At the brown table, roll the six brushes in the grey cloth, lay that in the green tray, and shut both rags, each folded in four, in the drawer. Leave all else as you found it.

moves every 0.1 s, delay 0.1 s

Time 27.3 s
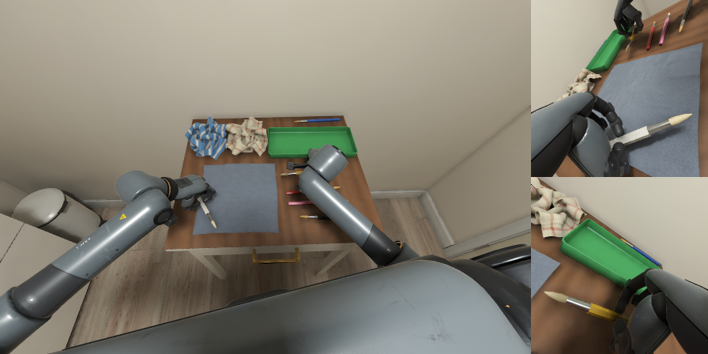C556 R537651357500600500517500599001t517533607i525555608m506545566r487542558e584615258 L451650328501600500434501425000t517467607i525445609m506455565r487458558e389597233 E487556

L512500500500487500500
L512500500500487500500
L512500500500487501500
L512500500500487501500
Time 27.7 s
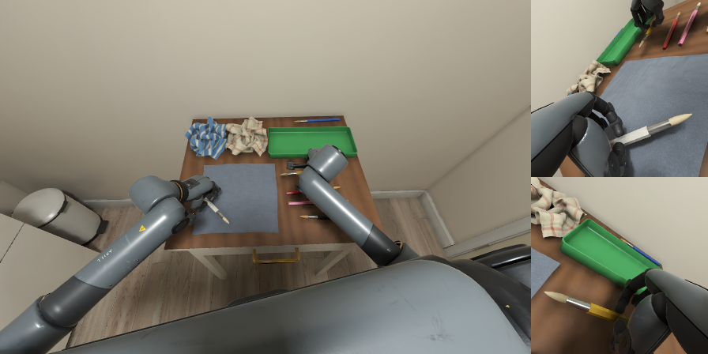C556 R537651357500600500517500599001t517533607i525555608m506545566r487542558e584615258 L457650328501600500452501412000t517467607i525445609m506455565r487458558e396604231 E487556

L512500500500487500500
L511500500500487500500
L511500500500487501500
L512500500500487501500
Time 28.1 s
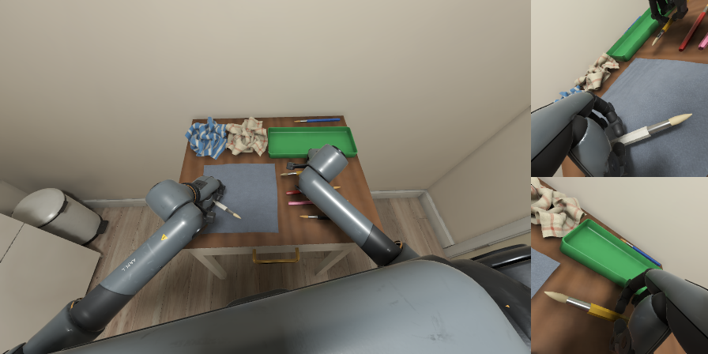C556 R537651357500600500517500599001t517533607i525555608m506545566r487542558e584615258 L461650329501600500468500405000t517467607i525445609m506455565r487458558e404610230 E487556

L512500500500487500500
L512500500500487500500
L512500500500487500500
L512500500500487500500
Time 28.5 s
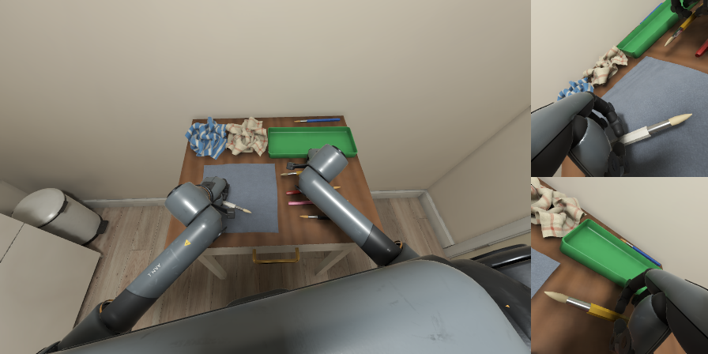C556 R537651357500600500517500599001t517533607i525555608m506545566r487542558e584615258 L467650329500600500490500400000t517467607i525445609m506455565r487458558e414615230 E487556

L512500500500487501500
L512500500500487501500
L511502501500487500500
L511506500500487500500
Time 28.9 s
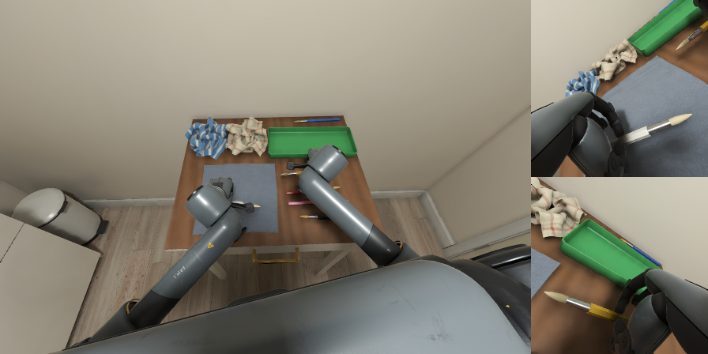C556 R537651357500600500517500599001t517533607i525555608m506545566r487542558e584615258 L472650329500600500511500401000t517467607i525445609m506455565r487458558e423619231 E487556

L509509499500489500500i500505497
L507512499500491500500
L504513499500495501500
L501512500
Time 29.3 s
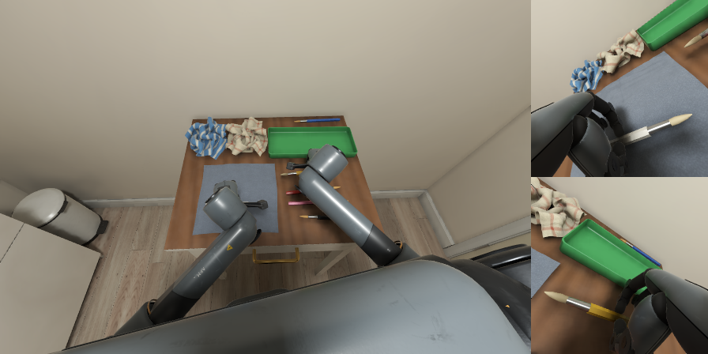C556 R537651357500600500517500599001t517533607i525555608m506545566r487542558e584615258 L476654329500600500526500403000t517467607i525445609m506455565r487458558e430621231 E487556

L500509500
L500505500500500499500
L500503500
hold
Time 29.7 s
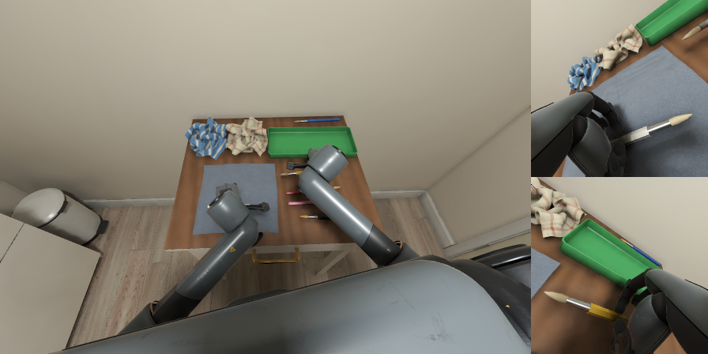C556 R537651357500600500517500599001t517533607i525555608m506545566r487542558e584615258 L476657329500600500527500404000t517467607i525445609m506455565r487458558e431621231 E487556

hold
Lt501497499i500504498
Lt500499500i500501499
Lt500501500i500499500
Lt500502500i500498500
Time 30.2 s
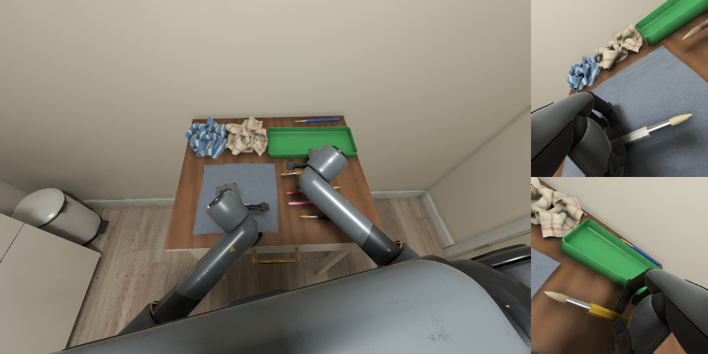C556 R537651357500600500517500599001t517533607i525555608m506545566r487542558e584615258 L476658329500600500527500404001t517467607i525445609m506455565r487458558e431621231 E487556

Lt500502500i500498500
Lt500503500i500497500
Lt500505500i501493500m500500502r500501501
Lt500506501i501491500m500501505r500501505
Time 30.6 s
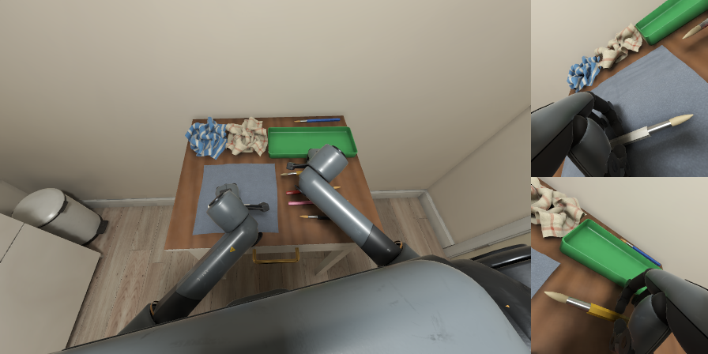C556 R537651357500600500517500599001t517533607i525555608m506545566r487542558e584615258 L476658329500600500527500404004t517470607i525443609m506455565r487458558e431621231 E487556

Lt501502500m500501507r500502506
Lm500500506r500501505
Lm500500504r500501504
Lm500500503
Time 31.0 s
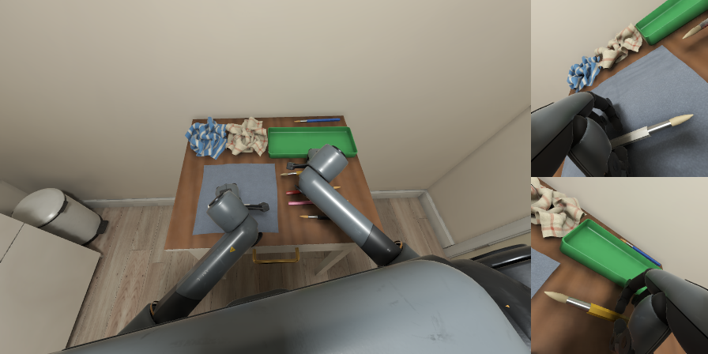C556 R537651357500600500517500599001t517533607i525555608m506545566r487542558e584615258 L476658329500600500527500404012t517473607i526434609m506456573r487460564e431621231 E487556

hold
hold
L500499500
L500496500
L500492500
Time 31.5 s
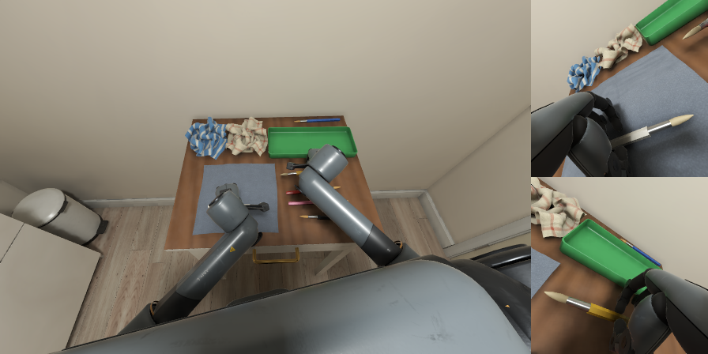C556 R537651357500600500517500599001t517533607i525555608m506545566r487542558e584615258 L476657329500600500527500404011t518473607i526434609m506456575r487460566e431621231 E487556

L500487500
L498483500
L492483498500501500500
L485485497500502500500e487498498
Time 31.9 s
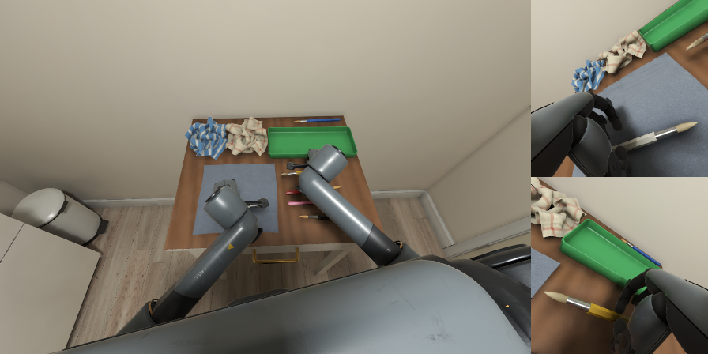C556 R537651357500600500517500599001t517533607i525555608m506545566r487542558e584615258 L476652329500600500527500404011t518473607i526434609m506456575r487460566e432621231 E487556

L476490496500503500500
L469494496500504500500
L468496495500505500500
L468496496500505500500
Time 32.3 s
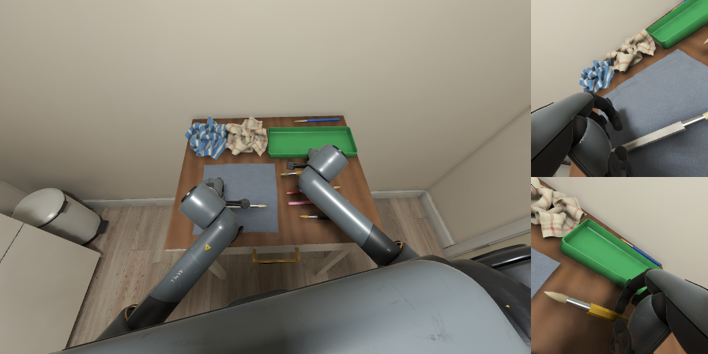C556 R537651357500600500517500599001t517533607i525555608m506545566r487542558e584615258 L464647327500600500521500402011t518473607i526434609m506456575r487460566e424619228 E487556

L468497495500504501500
L468496495500504501500
L468496496500505500500
L468496496500505500500e477487488
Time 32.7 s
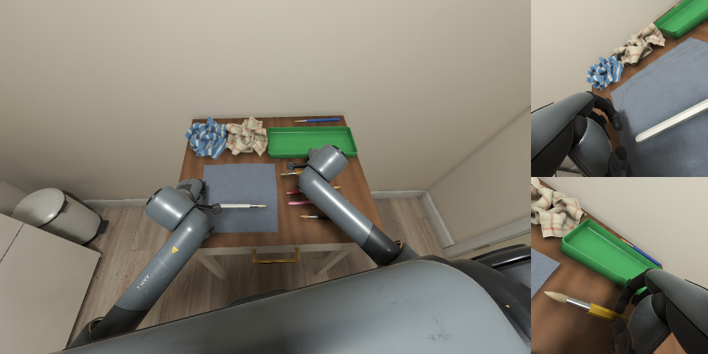C556 R537651357500600500517500599001t517533607i525555608m506545566r487542558e584615258 L450646325500600500514500401011t518473607i526434609m506456575r487460566e415616222 E487556

L468496495500504500500
L469496495500504500500
L472497496500504500500
L476497497500504500500
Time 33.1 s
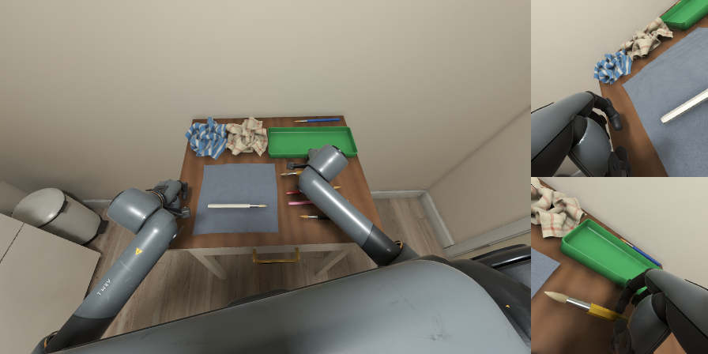C556 R537651357500600500517500599001t517533607i525555608m506545566r487542558e584615258 L437644323500600500508500400011t518473607i526434609m506456575r487460566e406610216 E487556

L481498497
L485498498500502500500
L489499498
L493499499
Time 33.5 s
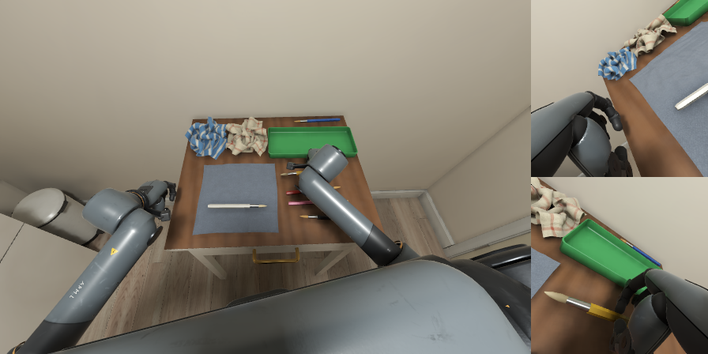C556 R537651357500600500517500599001t517533607i525555608m506545566r487542558e584615258 L429643322500600500503500400011t518473607i526434609m506456575r487460566e401606212 E487556

hold
hold
hold
R496500498
R492499497500501499500
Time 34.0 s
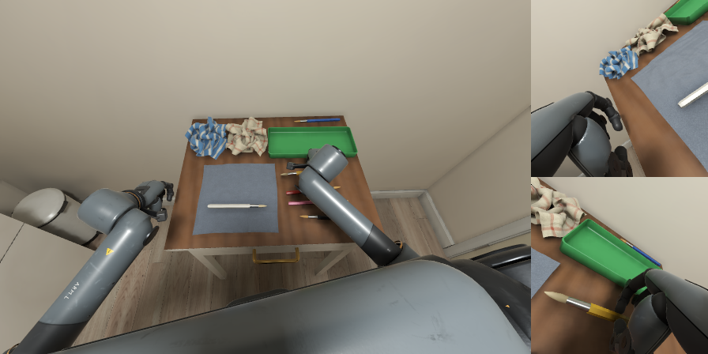C556 R537651357500600500517500599001t517533607i525555608m506545566r487542558e584615258 L427643322500600500503500400011t518473607i526434609m506456575r487460566e400605212 E487556

R487499495
R483499493
R477499490t501503500i499495498
R473499489500501500500
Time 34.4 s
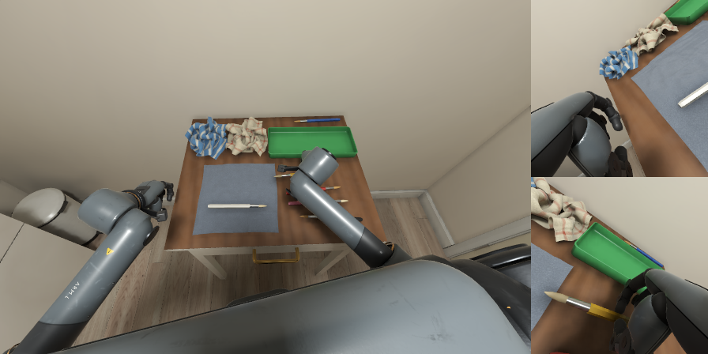C556 R532651355500600500518500598001t517533607i525555608m506545566r487542558e581616258 L427643322500600500503500400011t518473607i526434609m506456575r487460566e400605212 E487556

R470499488
R470499487500501500500e486504503
R469499487
R469498487500501500500
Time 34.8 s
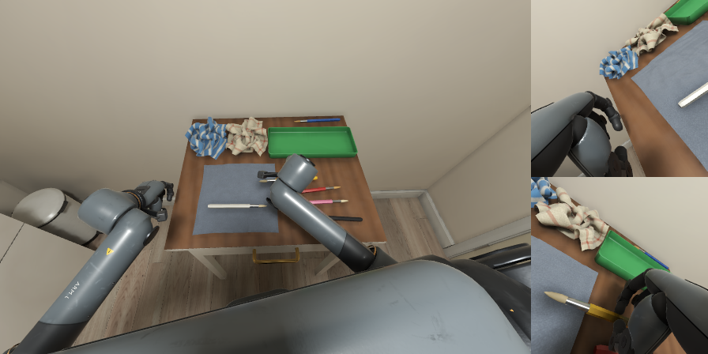C556 R518650349501600500519500598001t517532608i525554609m506545566r487542558e575619259 L428643322500600500503500400011t518473607i526434609m506456575r487460566e400605212 E487556

R469498487
R469499487499501500500
R469499487
R469499487500501500500e483502505
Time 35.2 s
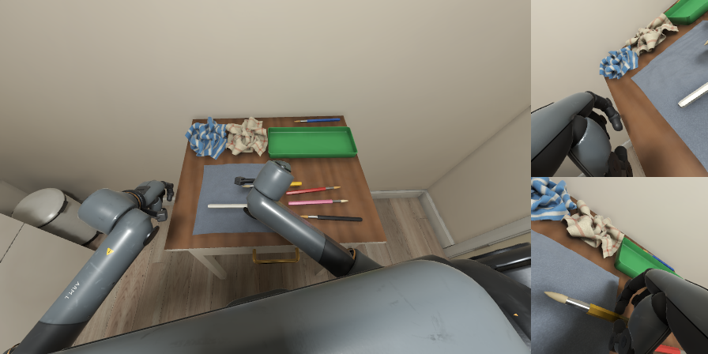C556 R504649343501600500521500598001t517532608i525554609m506545566r487542558e566621260 L427643322500600500503500400011t518473607i526434609m506456575r487460566e400605212 E487556

R470498488e490500513
R470498488e491499516
R469500488500501501500e490498518
R471501488e488498516
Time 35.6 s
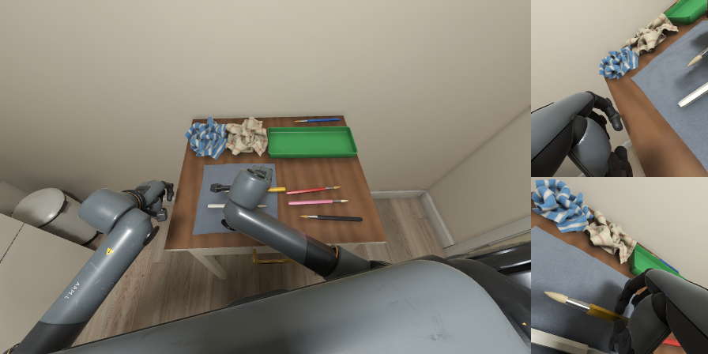C556 R491649337501600500522500598001t517532608i525554609m506545566r487542558e560621265 L427643322500600500503500400011t518473607i526434609m506456575r487460566e400605212 E487556

R476505490e487499508
R481510493499500500500
R487512496
R491512497500500500500
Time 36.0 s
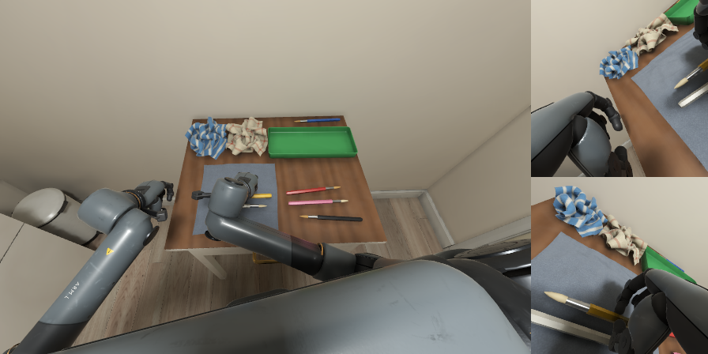C556 R481652333501600500523500597001t517532608i525554609m506545566r487542558e555620269 L428643322500600500503500400011t518473607i526434609m506456575r487460566e400605212 E487556

R494508498
R496505499
hold
hold
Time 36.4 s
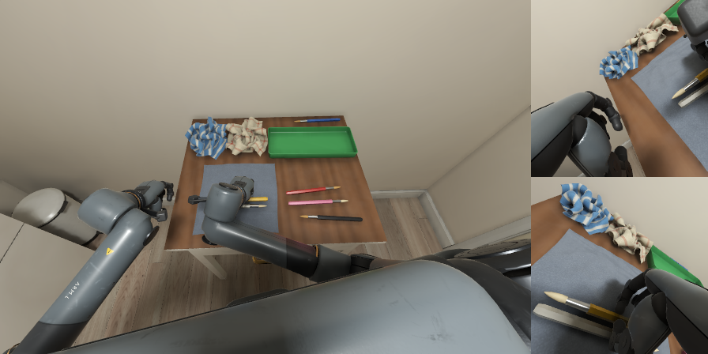C556 R478655333501600500523500597001t517532608i525554609m506545566r487542558e553620268 L427643322500600500503500400011t518473607i526434609m506456575r487460566e400605212 E487556

hold
Rt501502499i500498498
Rt500501500i500499500
Rt500499500i500501500
Rt500498500i500502500
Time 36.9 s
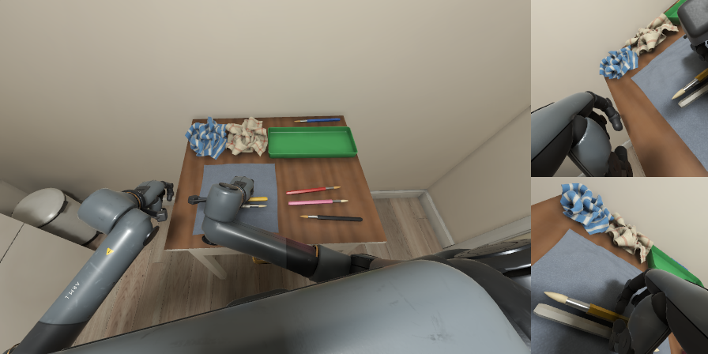C556 R478655333500600500523500597001t517532608i525555609m506545566r487542558e553620268 L427643322500600500503500400011t518473607i526434609m506456575r487460566e400605212 E487556

Rt500497500i500503500
Rt500496500i501506500m500500501r500500501
Rt500494500i501509500m500499505r500499505
Rt500497500m500500506r500498506
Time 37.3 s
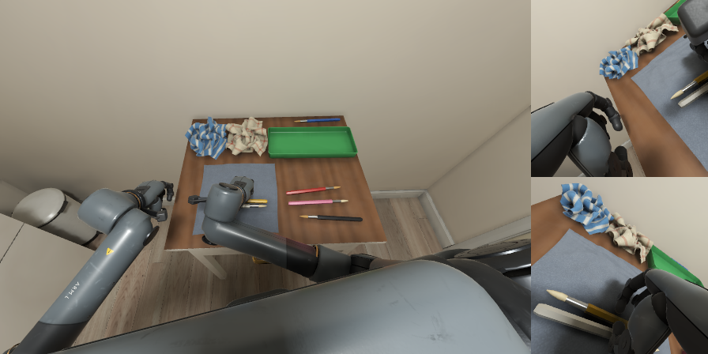C556 R478655333500600500523500597006t517529608i525559609m506545566r487542558e553620268 L427643322500600500503500400011t518473607i526434609m506456575r487460566e400605212 E487556

Rt500499500m500500506r500499505
Rt500501500m500500504r500500504
Rm500499503
hold
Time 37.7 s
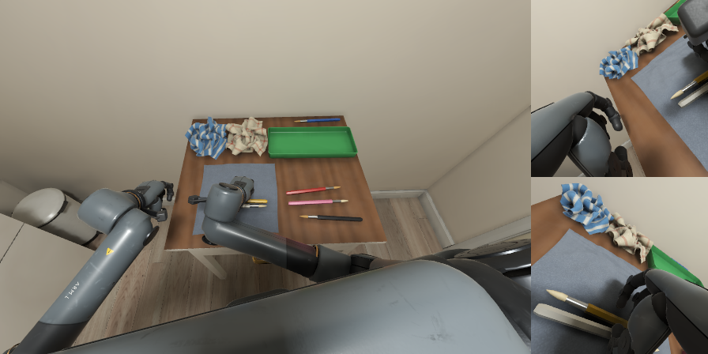C556 R478655333500600500523500597012t517527608i526566609m506544573r487540565e553620268 L427643322500600500503500400011t518473607i526434609m506456575r487460566e400605212 E487556

Rm500500501
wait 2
R500495500
R500489500
R502484499
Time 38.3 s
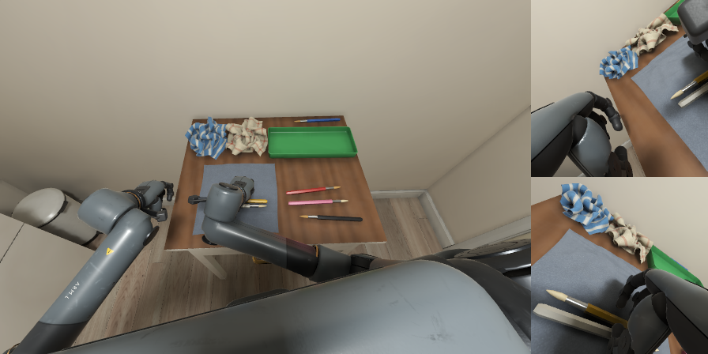C556 R478654333500600500523500597011t517527608i526566609m506544575r487541566e553620268 L427643322500600500503500400011t518473607i526434609m506456575r487460566e400605212 E487556

R506482498
R518487496
R529494494
R534498492500501500500e529500488
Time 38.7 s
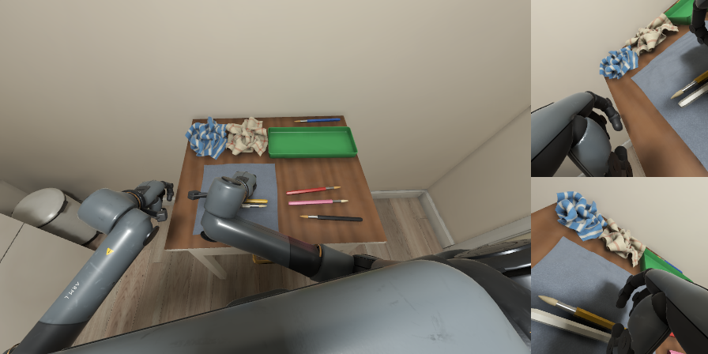C556 R482648332500600500523500597011t517527608i526566609m506544575r487541566e555621267 L428643322500600500503500400011t518473607i526434609m506456575r487460566e400605212 E487556

R536500492e531498487
R537501492500501499500e531497484
R536501492e531495483
R536500492500501500500e531493482
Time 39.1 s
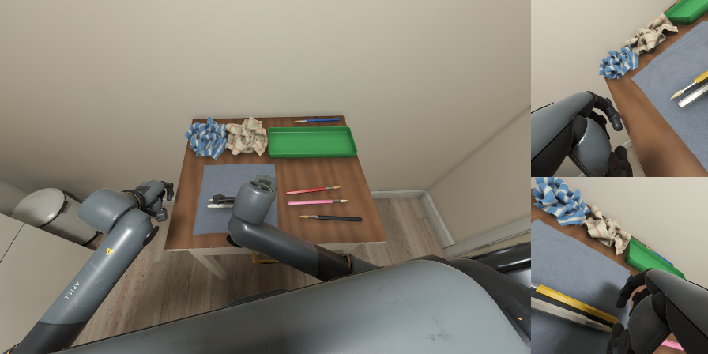C556 R498647328500600500524500597011t517527608i526566609m506544575r487541566e568620261 L427643322500600500503500400011t518473607i526434609m506456575r487460566e400605212 E487556

R536500492e531491481
R537500492e530489481
R537501492500501499500e530487480
R536501492e529485480
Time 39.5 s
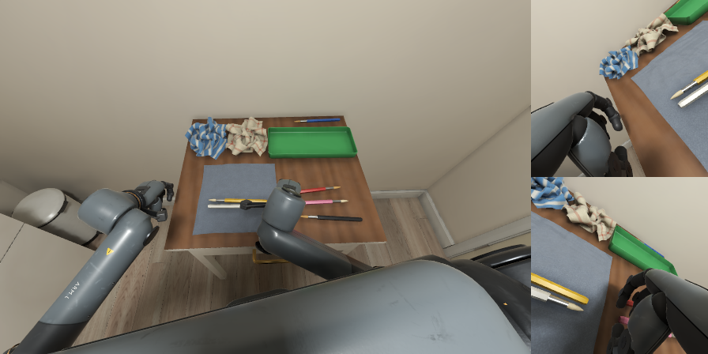C556 R514648325500600500525500597011t517527608i526566609m506544575r487541566e582616253 L427643322500600500503500400011t518473607i526434609m506456575r487460566e400605212 E487556

R536500493500501500500e529483479
R537500492e529480478
R536500492e528477478
R536500492e526475478
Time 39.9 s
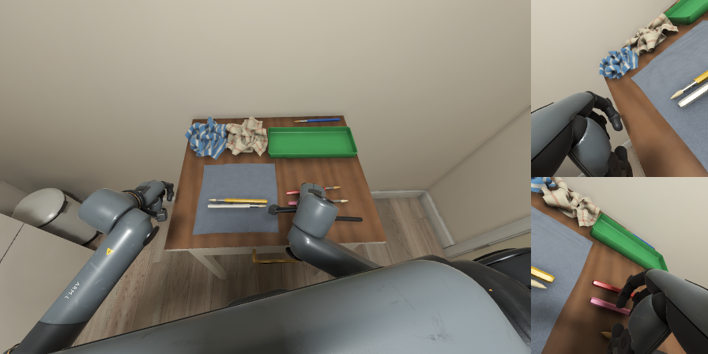C556 R530648321500600500526500597011t517527608i526566609m506544575r487541566e595608243 L427643322500600500503500400011t518473607i526434609m506456575r487460566e400605212 E487556

R536501492500501500500e524473478
R533502493e521474480
R529504494500501499500e516477483
R522508497e510484488
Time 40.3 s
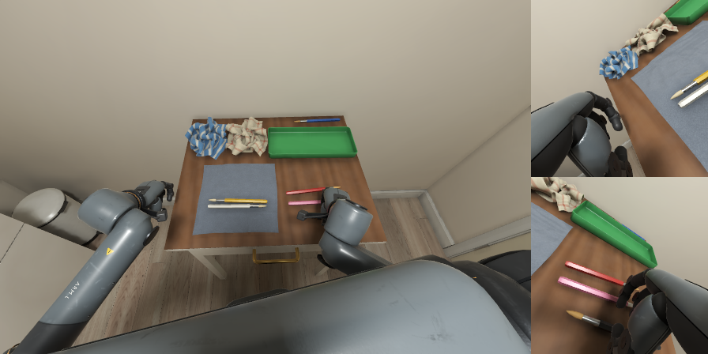C556 R545648318500600499527501596011t517527608i526566609m506544575r487541566e606597234 L427643322500600500503500400011t518473607i526434609m506456575r487460566e400605212 E487556

R515511499e506490493
R509510500
R505507500
R503504500
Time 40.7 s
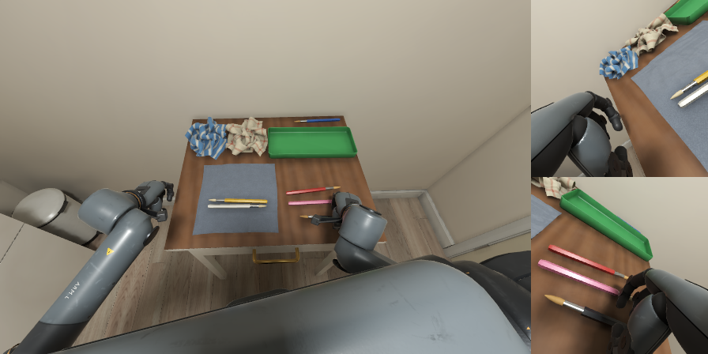C556 R552652317500600500528500596011t517527608i526566609m506544575r487541566e609592230 L427644322500600500503500400011t518473607i526434609m506456575r487460566e400605212 E487556

hold
hold
hold
R499502500
R498504500501500501500
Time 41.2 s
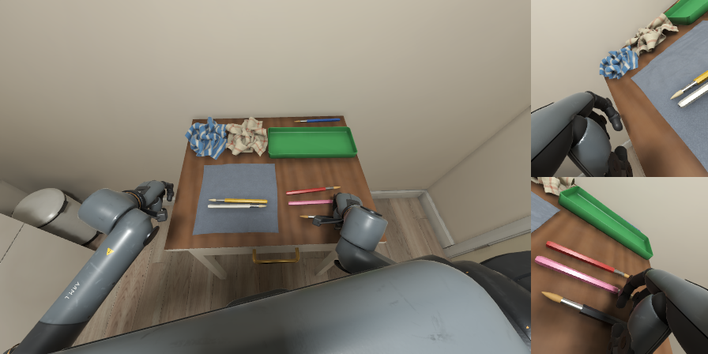C556 R553653317500600500528500596011t517527608i526566609m506544575r487541566e609592230 L427643322500600500503500400011t518473607i526434609m506456575r487460566e400605212 E487556

R498507500
R499509500
R499509501
R500508501
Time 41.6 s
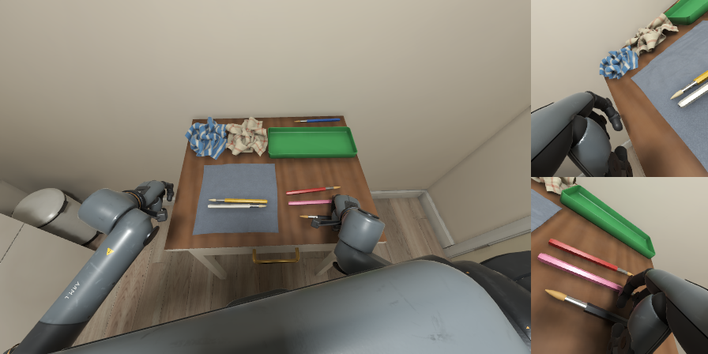C556 R552656317500600500528500596011t517527608i526566609m506544575r487541566e608593230 L427643322500600500503500400011t518473607i526434609m506456575r487460566e400605212 E487556

R500505500
R500504499
hold
R500500500
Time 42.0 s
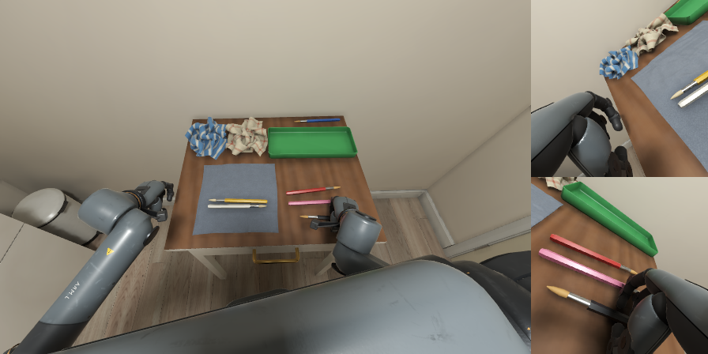C556 R552659318500600500528500596011t517527608i526566609m506544575r487541566e607594229 L427643322500600500503500400011t518473607i526434609m506456575r487460566e400605212 E487556

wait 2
R500500500
hold
R500501500
R500502500
hold
R500502500
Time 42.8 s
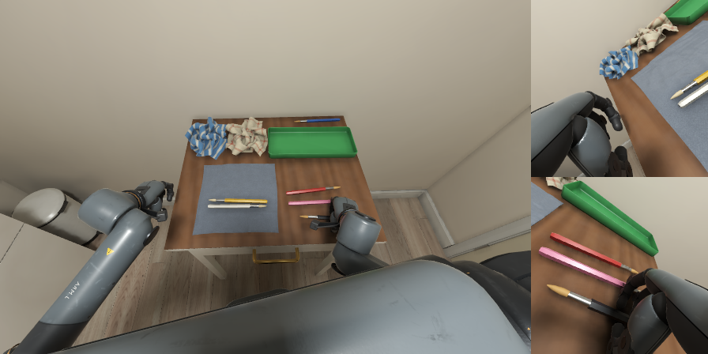C556 R552659318500600501528500596011t517527608i526566609m506544575r487541566e607594230 L427643322500600500503500400011t518473607i526434609m506456575r487460566e400605212 E487556

Rt500502500i500497500
R500501500t500505500i499495500
hold
Ri499495500
Ri499495500
